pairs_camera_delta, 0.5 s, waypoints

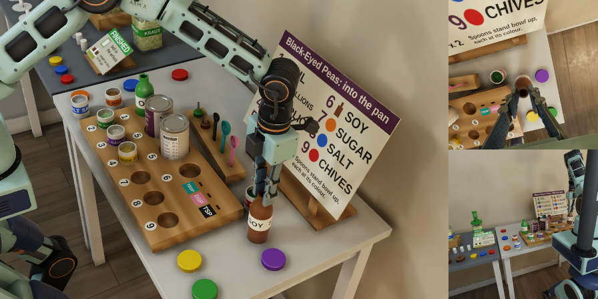R 85 90 1131, -5 75 65, 50 59 -64, 25. Base. Camera 951, 5 -75 -65

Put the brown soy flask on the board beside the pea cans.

position x=-40 y=-60 z=-16 rotation rx=+0.1 ry=+0.0 rz=+0.0 grip=-10 | base forward=+0 left=+0 turn_left=+0.0
